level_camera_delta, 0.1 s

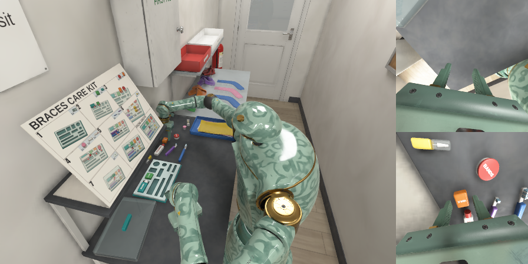R -213 857 1073, -3 99 -14, 97 0 -25, 48. L -40 764 412, 2 100 2, 84 -2 53, 50. Base. Camera 887, 0 60 80, 100 0 0

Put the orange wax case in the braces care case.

R501505500500500500500 L500500500 B500500500
